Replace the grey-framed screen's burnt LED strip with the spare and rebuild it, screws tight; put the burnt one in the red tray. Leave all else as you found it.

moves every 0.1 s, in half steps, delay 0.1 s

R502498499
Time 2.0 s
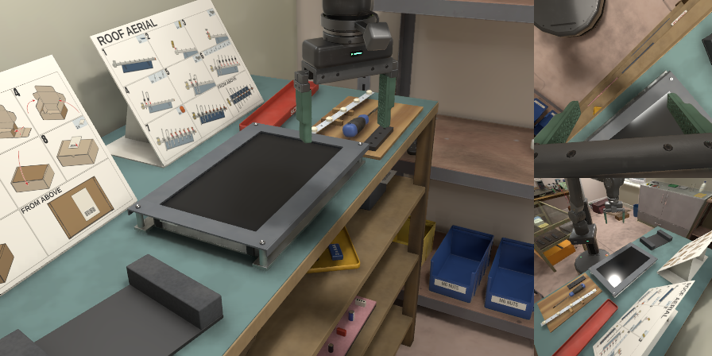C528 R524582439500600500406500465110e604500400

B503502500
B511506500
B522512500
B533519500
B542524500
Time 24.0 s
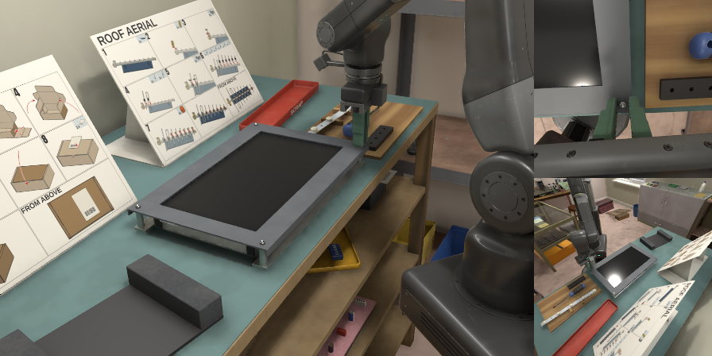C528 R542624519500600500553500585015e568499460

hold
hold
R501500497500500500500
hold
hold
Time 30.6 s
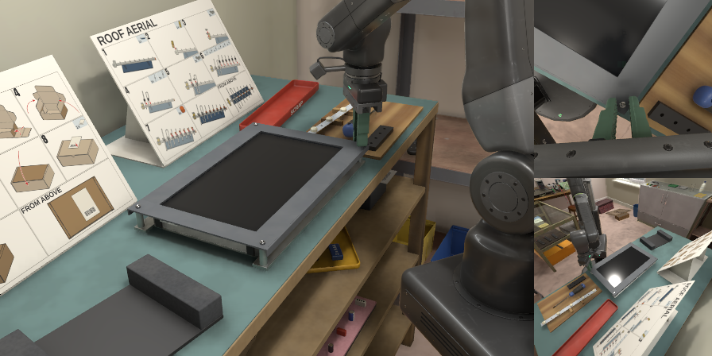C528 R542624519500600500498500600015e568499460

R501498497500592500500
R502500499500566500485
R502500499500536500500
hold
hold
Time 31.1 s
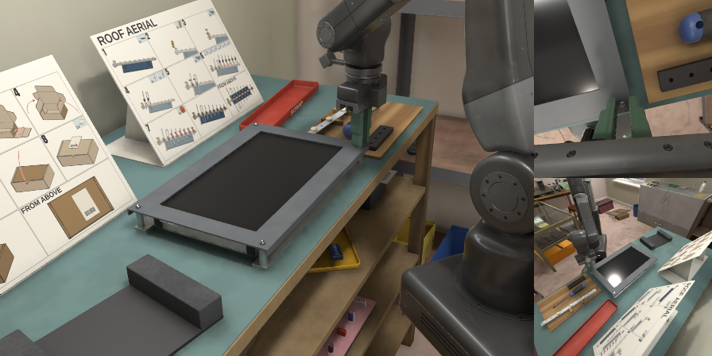C528 R542624519500600500565500576015e568499460

hold
hold
R500498500500452500500
R500498500500402500500
R500498500501384502500
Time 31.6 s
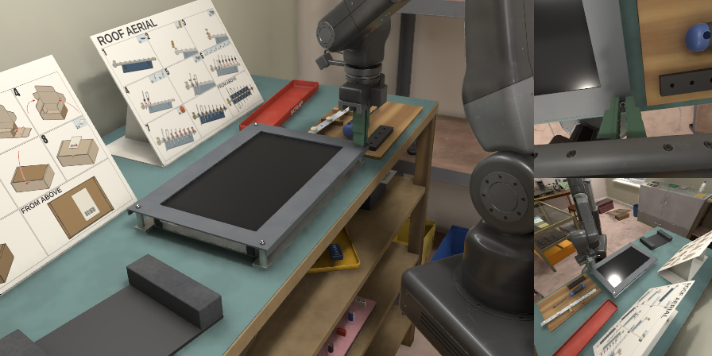C528 R542624519500600500546500589007e568499460

R500498500501384502500
R500498500500384500500
R500498500500384500500
R500498500501384502500
R500498500501384502500
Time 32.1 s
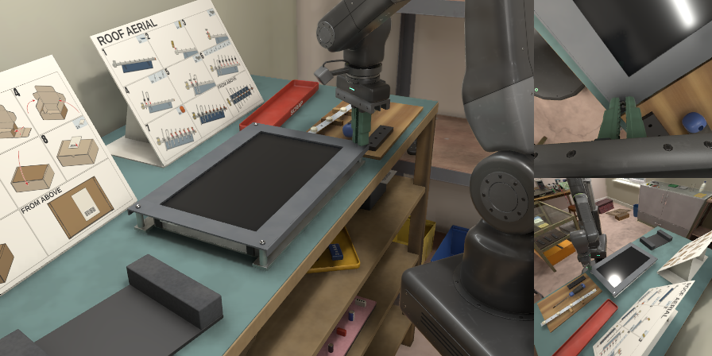C528 R542624519500600499442500582007e568499460

R500498500503384501500
R500500500502384499500
R500500500500384500500
R500498500500384500500
R500500500500384500500
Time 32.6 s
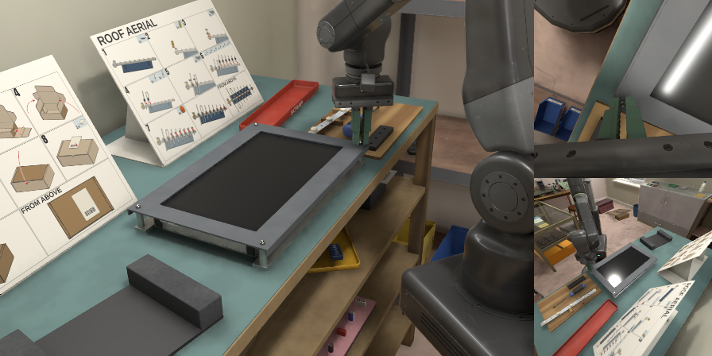C528 R542623519500600500401500487007e568499460

R500500500500384500500
R500500500500384500500
R500498500501384502500
R500498500501384502500
R500498500502384499500
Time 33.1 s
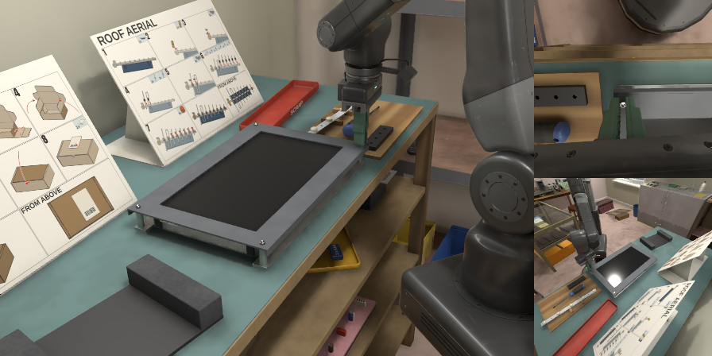C528 R542623519500600500466500406007e568499460

R500498500502384499500
R500500500501384502500
R500498500501384502500
R500498500502384499500
R500500500502382499500
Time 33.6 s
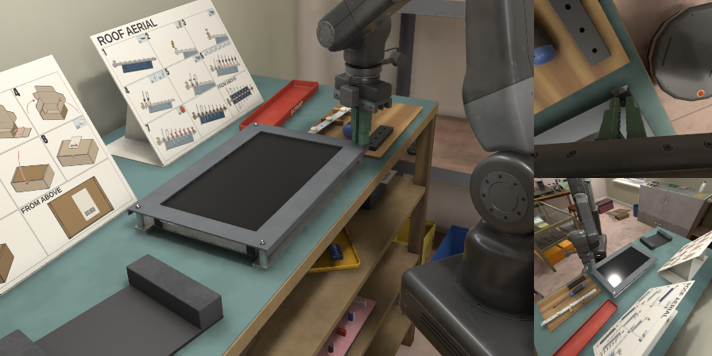C528 R542623519500600500568500427007e568499460

R500500500501382502500
R500500500501384502500
R500498500500388500500
R500500500500408500500
R500498500501434502500
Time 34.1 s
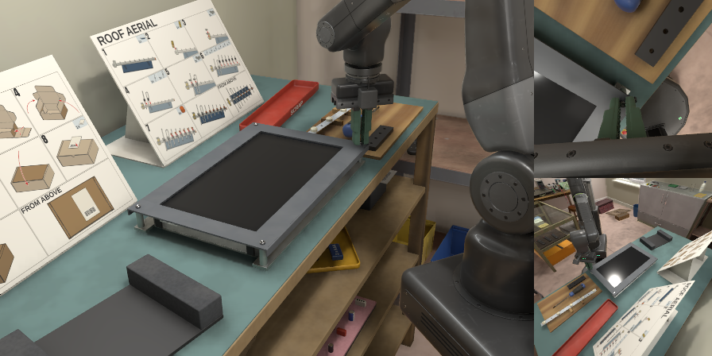C528 R542623519500600500597500524007e568499460

R500496500501464502500
R500494500
hold
hold
R500496500
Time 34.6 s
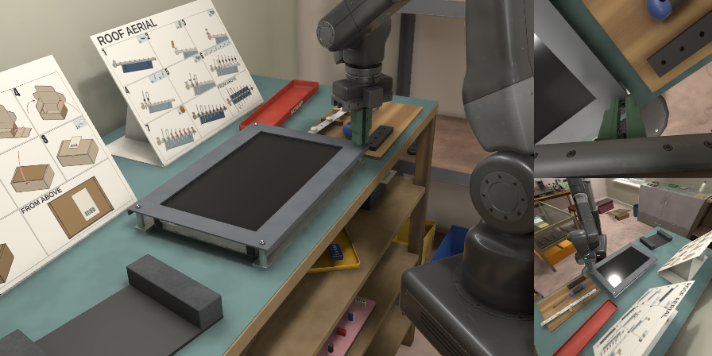C528 R542623519500600500589500545007e568499459

R500498500500500500510
R500500500500500500508
hold
R501500497
R501500497500508500500
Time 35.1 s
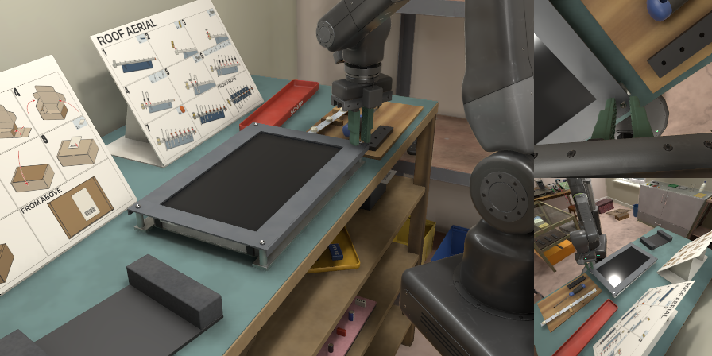C528 R542623519500600500589500545017e568499460

R502500499500548500500
R502500499500592500500
R502498499500612500500
R502498499500616500500
R502500499500618500500
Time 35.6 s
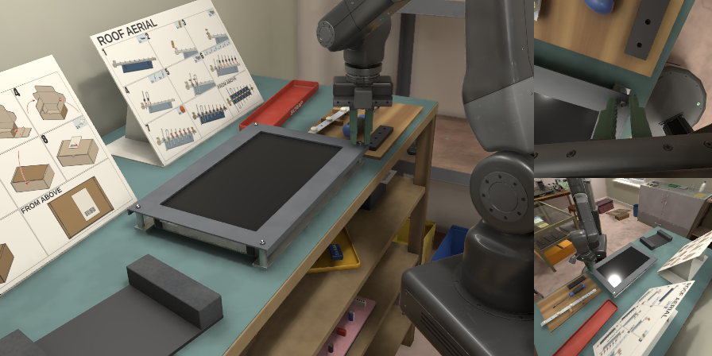C528 R542623519500600500598500479015e568499460

R501500497500616500500
R499498498500616500500
R500498500500616500500
R502500499500616500500
R502500499500616500500
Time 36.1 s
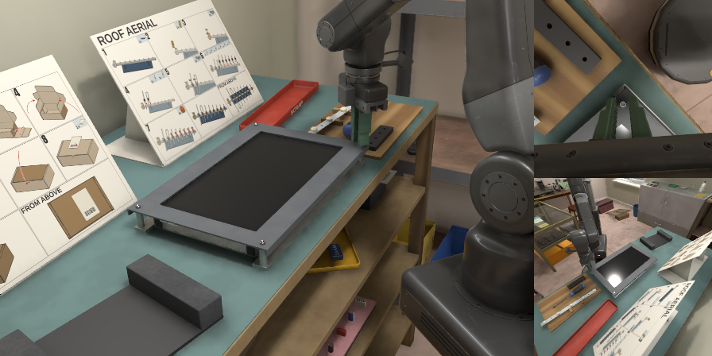C528 R542623519500600500526500403015e568499459

R502500499500616500500
R500498500498616501500
R500498500498616501500
R502500499500616500500
R501500497500616500500
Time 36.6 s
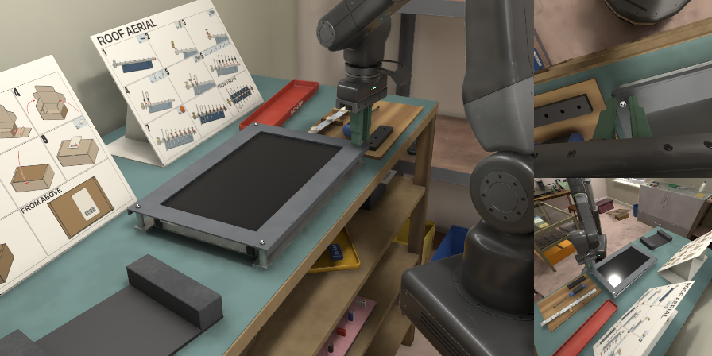C528 R542623519500600500426500432015e568499460

R501498497500618500500
R500498500500618500500
R500500500500616500500
R502500499500616500500
R502500499500616500500
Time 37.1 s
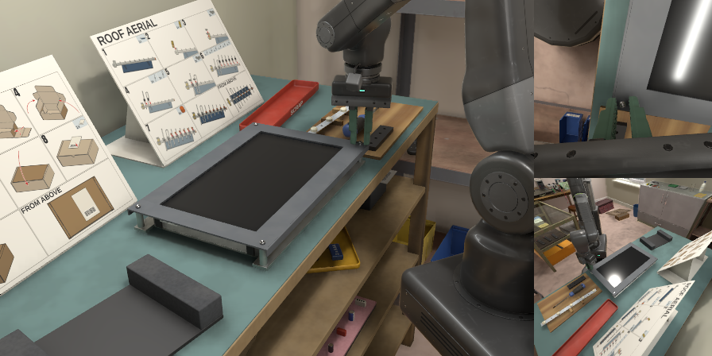C528 R542623519500600500406500535015e568499460

R502498499501616502500
R500498500501616502500
R501498497500616500500
R501500497498616501500
R500500500500616500500
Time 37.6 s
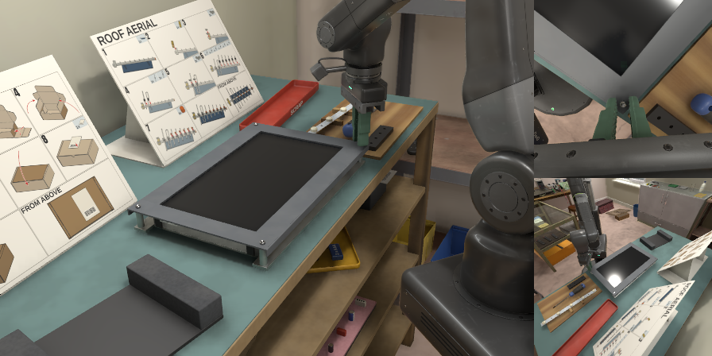C528 R542623519500600500487500599015e568499459

R500500500500612500500
R502500499500592500500
R502498499500566500485
R502498499500536500500
hold
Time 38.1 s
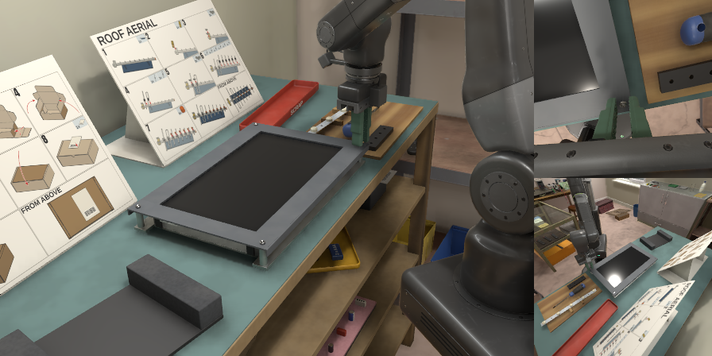C528 R542623519500600500565500576015e568499460

hold
hold
hold
R500500500500452500500
R500500500500402500500
R500500500501384502500
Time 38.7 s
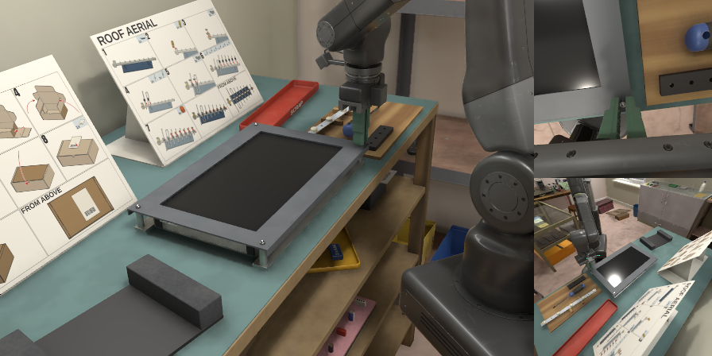C528 R542623519500600500555500583007e568499460

R500500500501386502500
R500500500500384500500
R500500500500384500500
R500500500500384500500
R500500500500384500500
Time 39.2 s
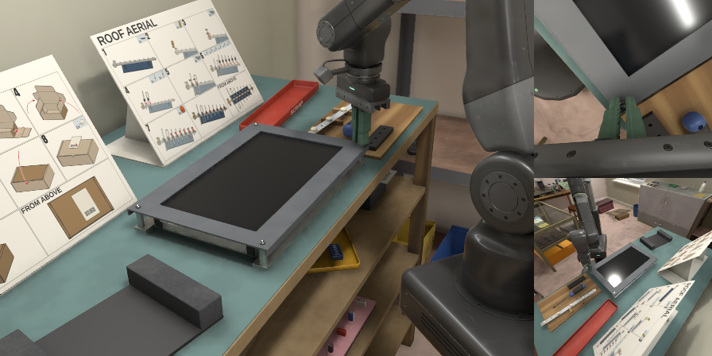C528 R542623519500600500443500582007e568499460

R500500500501384502500
R500500500501384502500
R500500500502384499500
R500500500502384499500
R500500500500384500500
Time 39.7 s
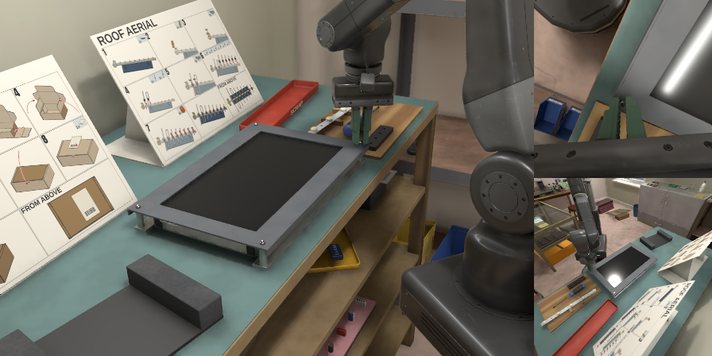C528 R542623519500600500401500487007e568499459

R500500500500384500500
R500500500501384502500
R500500500500384500500
R500500500502382499500
R500500500501382502500
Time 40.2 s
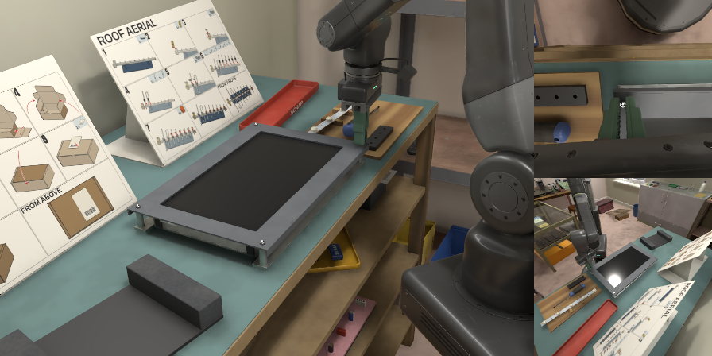C528 R542623519500600500466500406007e568499460

R500500500501384502500
R500500500502384499500
R500500500502384499500
R500500500501384502500
R502500499501384502500
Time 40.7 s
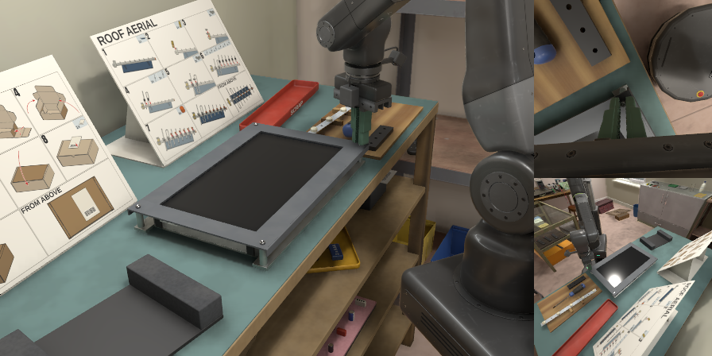C528 R542623519500600500568500427007e568499459

R502500499500384500500
R502500499502384499500
R500500500502388499500
R499500498500408500500
R501498497500434500500
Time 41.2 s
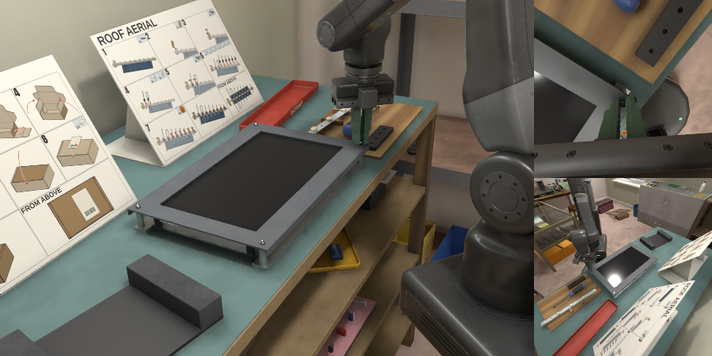C528 R542623519500600500597500523007e568499459

R502496499500464500500
R502494499
R500496500
hold
hold
hold
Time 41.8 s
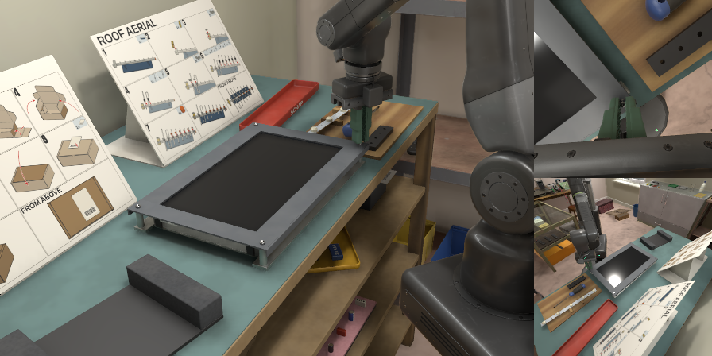C528 R542622519500600500589500545007e568499459

R502484499501504502500
R503468501500514500500
R506466508500548500500
R509476513500584500500
R510482519500604500500
R512486523500610500500
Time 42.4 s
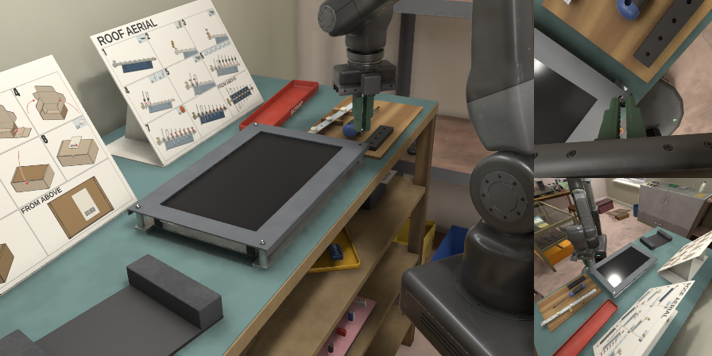C528 R543617520500600500598500521007e571498456

R516492525500612500500
R517498527500614500500
R514502526500614500500
R514504526500614500500
R512508523500614500500
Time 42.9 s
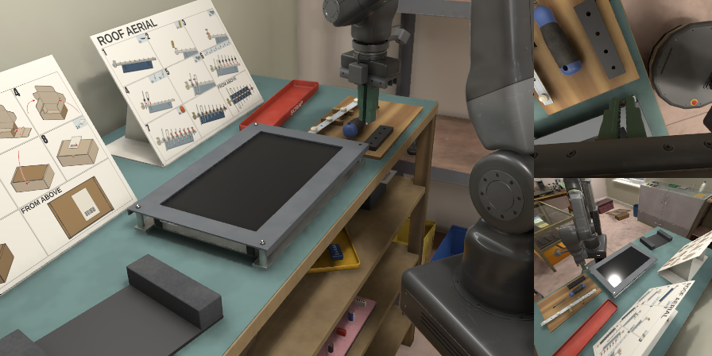C528 R547615528500600500558500419007e571498460

R512514518500616500500
R511520517500614500500
R509522518500612500500
R508524514500600500500
R506524511501580502500
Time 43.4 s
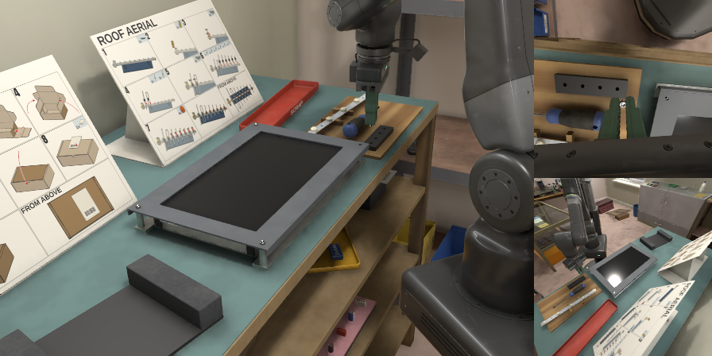C528 R550619534500600500457500410007e569501466

R505522504501548502500
R503518501500520500500
R502510499
hold
hold
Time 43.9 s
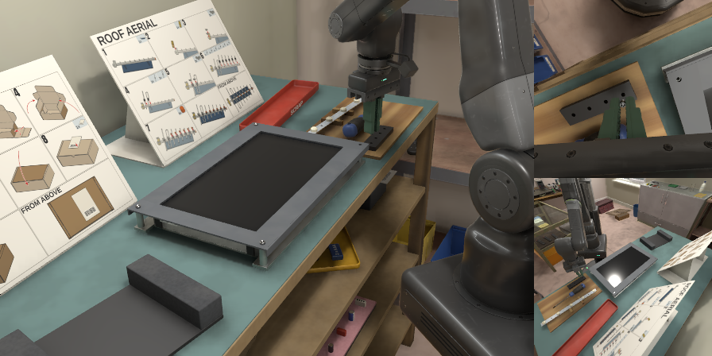C528 R551625536500600500425500434007e568502470

hold
R502512499
R501524497
R501526497
R501518497
R500514500
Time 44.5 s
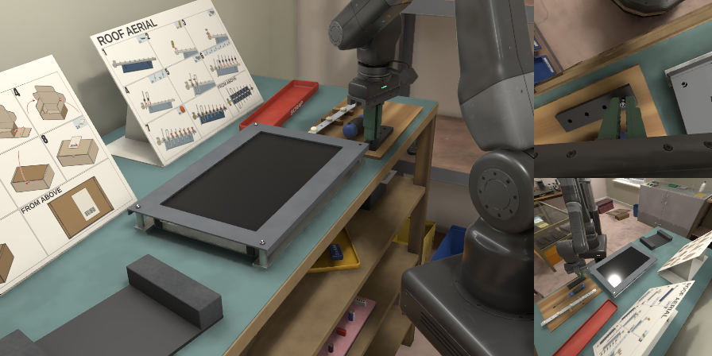C528 R551629535500600500425500434007e566504473

R500510500
R501506497
hold
hold
R502500499
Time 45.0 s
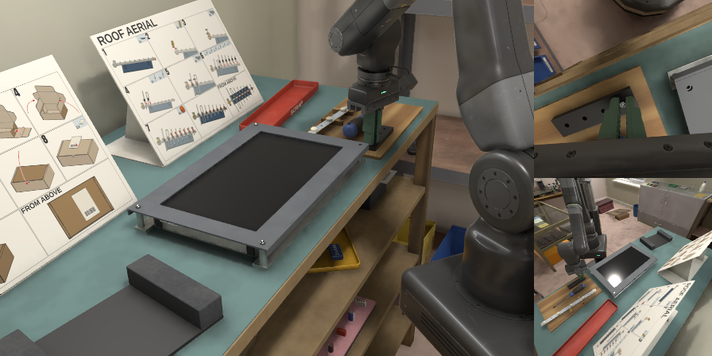C528 R551631535500600500425500434007e566504474

R502498499500500500510
R502498499500500500508
hold
R499498498
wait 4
R500480500500504500500
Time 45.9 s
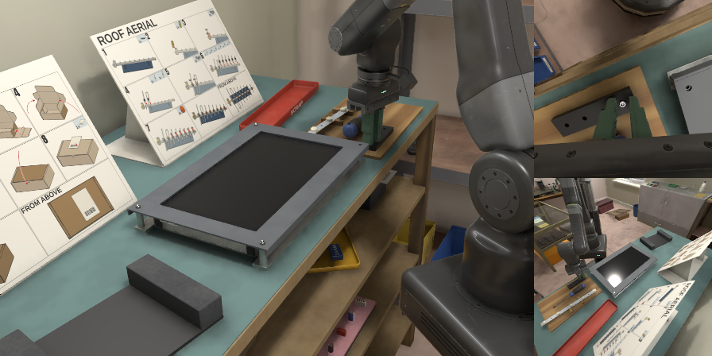C528 R551631535500600500425500434015e566504474

R494458501500512500500
R473444505500546500500
R453442509500582500500
R437448513498600501500
R429456515498608501500
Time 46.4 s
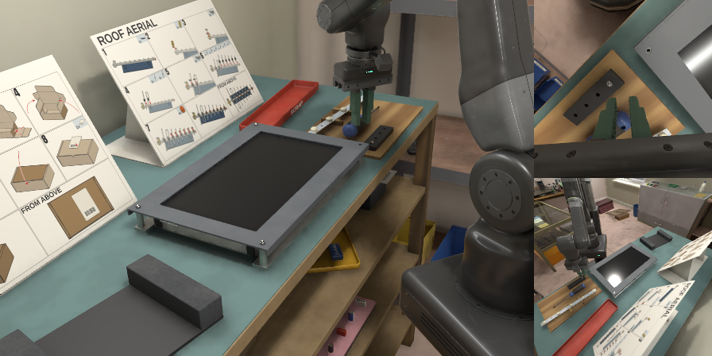C528 R543619537500600500404500471015e567502469

R421474517500612500500
R416490520500612500500
R413498520500610500500
R411500520501610502500
R411500520501610502500
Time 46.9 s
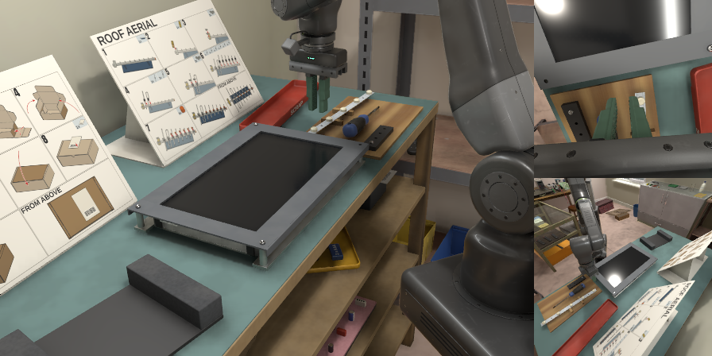C528 R521614542501600500426501568015e557506472

R414500521501612502500
R413500520501612502500
R416502518499608503500
R429510515499598503500
R446520513500582500500
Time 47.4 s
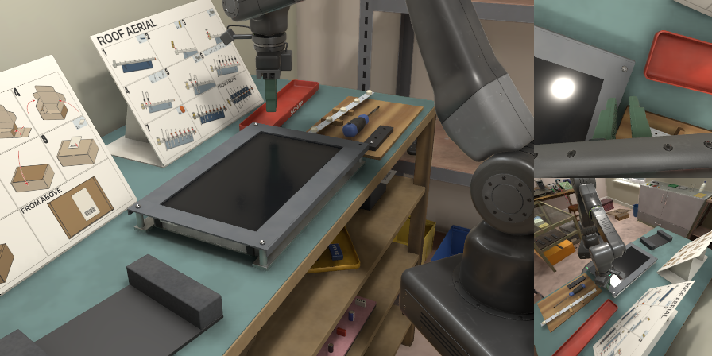C528 R497615548500600500519500598015e544514478

R466518509500556500500
R481512503501532502500
R496504500501514502500
hold
R503498501
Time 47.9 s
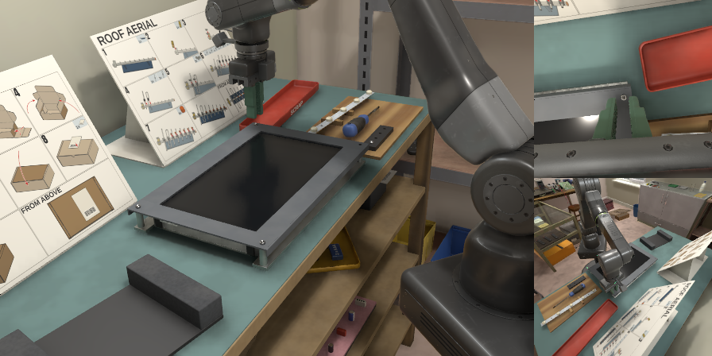C528 R490619550500600500554500584015e538519482

hold
R502500499
R502512499
R502524499
R502524499
R504516498
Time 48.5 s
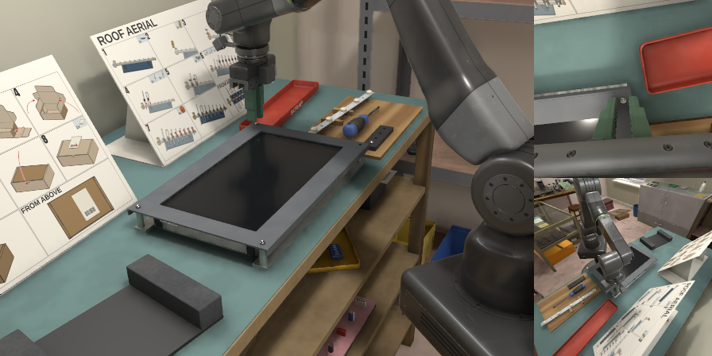C528 R490622550500600500554500584015e537520483

hold
hold
R502498499500500500485
hold
hold
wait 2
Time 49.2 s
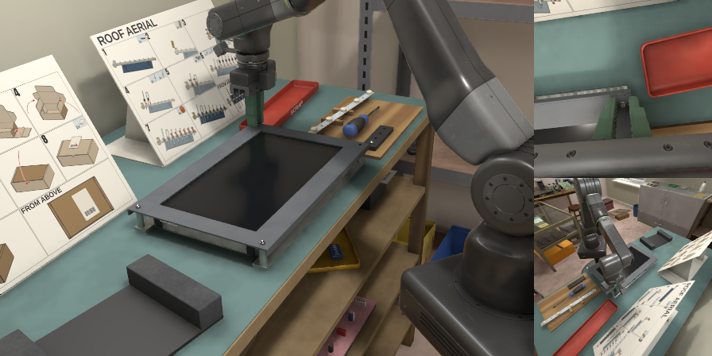C528 R490624550500600500554500584015e536521483

hold
hold
hold
R502498499500452500500
R502498499500404500500
R502498499500386500500
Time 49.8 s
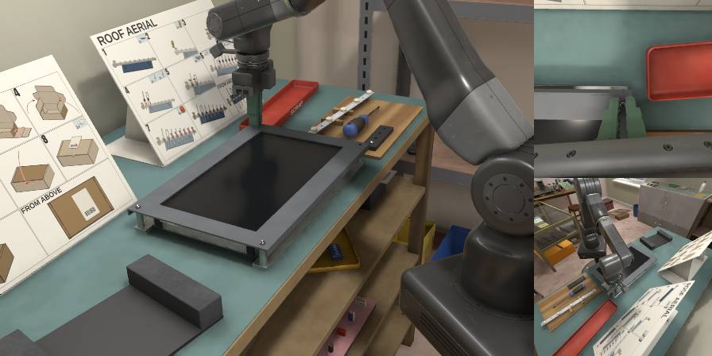C528 R490624550500600500532500595007e536521483

R502498499501384502500
R502498499501384502500
R502498499502384499500
R502498499502384499500
R502498499501384502500
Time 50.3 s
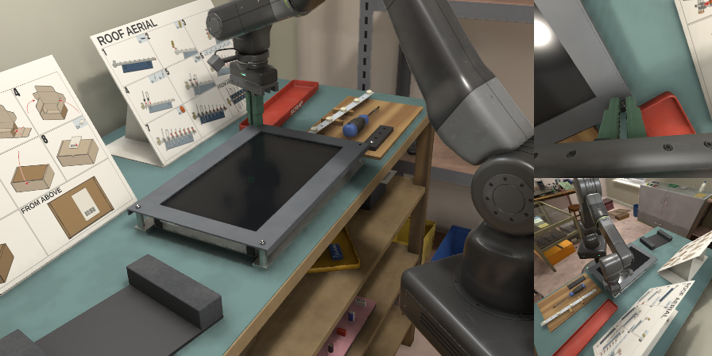C528 R490624550500600500431500572007e536521483

R503498501500384500500
R503498501500384500500
R501498502500384500500
R500498500500382500500
R500498500503382501500
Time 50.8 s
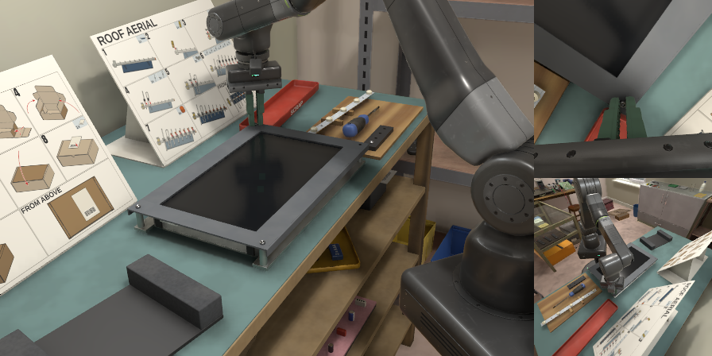C528 R490624550500600499404500472007e536521483

R500498500503384501500
R500498500500384500500
R500498500500384500500
R500498500501384502500
R500498500501384502500
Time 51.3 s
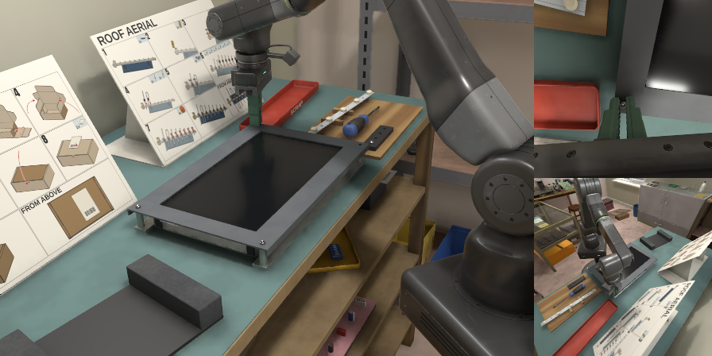C528 R490624550500600500481500402007e536521483

R500498500501384502500
R500498500501384502500
R500498500501384502500
R500498500501384502500
R500498500501384502500
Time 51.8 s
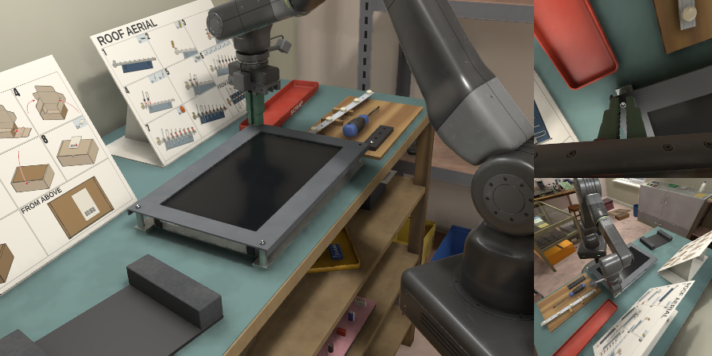C528 R490624550500600500578500438007e536521483

R502498499501384502500
R502498499501384502500
R502500499501388502500
R502500499501408502500
R502500499500434500510
